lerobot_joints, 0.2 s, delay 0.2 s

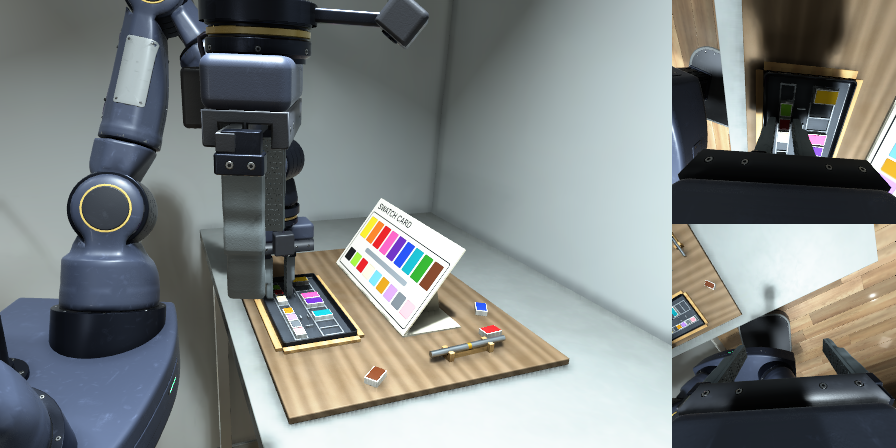R joints -37 -2 -14 97 -19 93 23, 340 -200 288, 0 0 -100, 0 -100 0, 110. L joints 11 9 7 133 -32 41 130, 304 249 34, 1 -1 -100, 94 34 0, 23. Torso joints 430. Base. Camera 385 -518 406, 2 95 -31, 100 -1 4
{"right_j1.pos": -36.5, "right_j2.pos": -1.6, "right_j3.pos": -13.9, "right_j4.pos": 96.7, "right_j5.pos": -18.9, "right_j6.pos": 92.8, "right_j7.pos": 23.1, "right_grip.pos": 100, "left_j1.pos": 11.0, "left_j2.pos": 8.7, "left_j3.pos": 6.6, "left_j4.pos": 133.2, "left_j5.pos": -32.2, "left_j6.pos": 40.9, "left_j7.pos": 130.4, "left_grip.pos": 21, "t1.pos": 430.0, "forward.pos": 0.0, "left.pos": 0.0, "turn_left.pos": 0.0}

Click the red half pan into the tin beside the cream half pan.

{"right_j1.pos": -36.5, "right_j2.pos": -1.6, "right_j3.pos": -13.9, "right_j4.pos": 96.7, "right_j5.pos": -18.9, "right_j6.pos": 92.7, "right_j7.pos": 23.1, "right_grip.pos": 100, "left_j1.pos": 10.9, "left_j2.pos": 6.9, "left_j3.pos": 7.0, "left_j4.pos": 132.6, "left_j5.pos": -30.5, "left_j6.pos": 43.0, "left_j7.pos": 128.7, "left_grip.pos": 21, "t1.pos": 430.0, "forward.pos": -0.1, "left.pos": 0.0, "turn_left.pos": 0.0}
